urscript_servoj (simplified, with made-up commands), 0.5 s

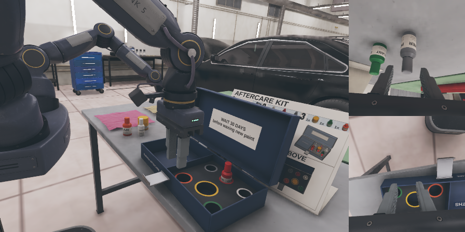R joints 39 24 18 101 -32 53 -12, 417 -405 171, 0 0 -100, -15 99 0, 32. L joints 19 62 22 78 -17 11 -41, 688 136 89, 56 -42 -72, 60 80 0, 47. Torso joints 571. Base. Camera 247 -770 403, 38 87 -32, 92 -39 4
right: servoj([0.6800, 0.4129, 0.3098, 1.7611, -0.5656, 0.9186, -0.2165])
right: rq_move(181)
left: servoj([0.3255, 1.0767, 0.3768, 1.3528, -0.2911, 0.1881, -0.7169])
left: rq_move(147)
set_torso([0.571])
set_base([0.000, 0.000, 0.0000])

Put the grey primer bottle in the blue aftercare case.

left: servoj([0.3076, 1.1231, 0.3690, 1.3002, -0.2941, 0.1909, -0.7173])
left: rq_move(240)
